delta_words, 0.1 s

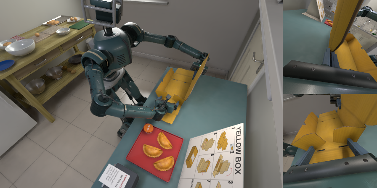R 132 717 604, 43 42 80, 88 -1 -47, 107. L 333 692 779, -51 27 -82, -86 -19 47, 2. Base. Camera 755, -5 73 68, 100 7 0

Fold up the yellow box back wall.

R right 10 up 1 away 23 cw 1 open 3 L near 1 tipaway 0 close 1 B500500500
